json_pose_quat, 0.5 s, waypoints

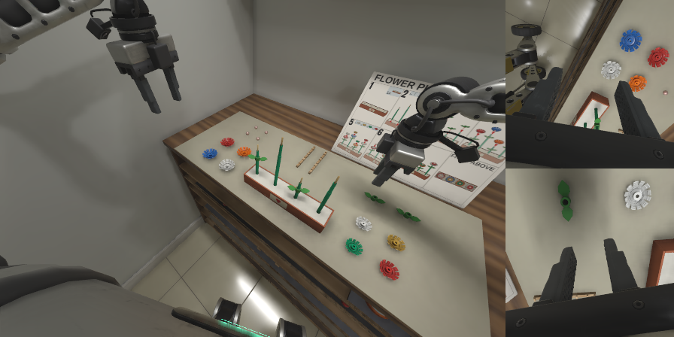R 478 -228 127, 0 1 -100, -96 28 1, 32. L 440 320 282, 0 0 -100, 98 -17 0, 58. Base. Camera 117 20 469, 65 17 -74, 26 -97 0
{"right": {"position": [0.478, -0.228, 0.127], "rotation": [0.000, -0.599, 0.801, 0.004], "gripper": 0.032}, "left": {"position": [0.440, 0.320, 0.282], "rotation": [0.003, 0.766, 0.643, -0.001], "gripper": 0.058}, "base": [0.000, 0.000, 0.000]}

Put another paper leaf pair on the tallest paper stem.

{"right": {"position": [0.494, -0.274, 0.055], "rotation": [0.001, -0.545, 0.839, -0.001]}, "left": {"position": [0.440, 0.320, 0.281], "rotation": [0.006, 0.767, 0.642, -0.004]}}
